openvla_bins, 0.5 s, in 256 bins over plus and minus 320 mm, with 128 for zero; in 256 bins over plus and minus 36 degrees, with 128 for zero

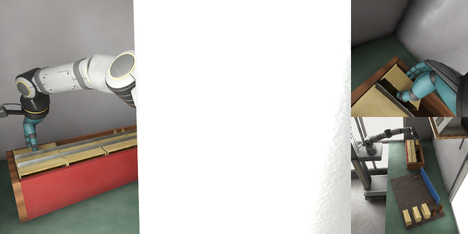R -422 89 690, 3 98 18, -62 -12 78, 43, tips 13 10 105, 20 66 105, 6 66 105. Base. Camera 428, 2 -95 -30

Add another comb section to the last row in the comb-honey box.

129 117 125 127 128 128 141 128 128 128 128 128 128 128 128 128 128 128 128
